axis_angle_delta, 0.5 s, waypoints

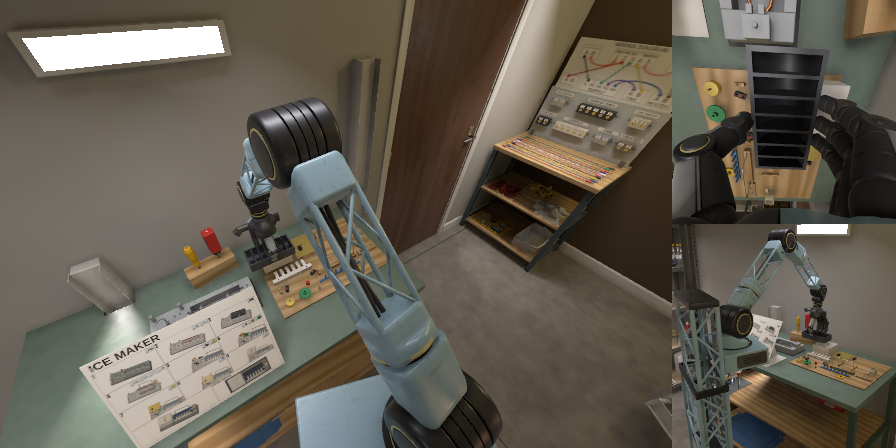R 732 282 166, 0 1 -100, 95 31 0, 80, tips 0 -53 176, 30 51 178, 0 50 178, -30 50 178. Base. Camera 21 184 928, 71 -17 -69, -24 -97 0

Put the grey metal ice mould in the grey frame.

position: -10.0 17.3 -0.1; rotation: 0.09 0.23 0.97 0.5; gripper: 6.5; thumb: 0.0 1.8 -0.2; index: 0.0 -1.1 -0.1; middle: 0.0 -1.1 -0.1; ring: 0.0 -1.1 -0.1
base: 0.0 0.0 0.0
